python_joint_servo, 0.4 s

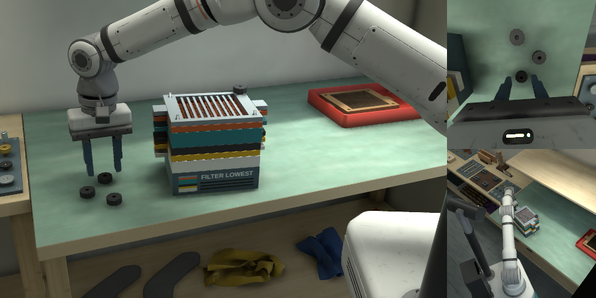R joints -70 57 60 0 63 46, 302 658 836, -1 0 -100, -40 92 0, 42. Torso joints 435. Camera -539 426 1302, 90 0 -45, 1 -100 3
arm.servo_j([-1.217, 0.988, 1.054, 0.008, 1.100, 0.799])
arm.gripper.move(0.042)
torso.move(0.435)

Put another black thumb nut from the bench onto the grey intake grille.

arm.servo_j([-1.215, 1.012, 1.057, 0.008, 1.073, 0.799])
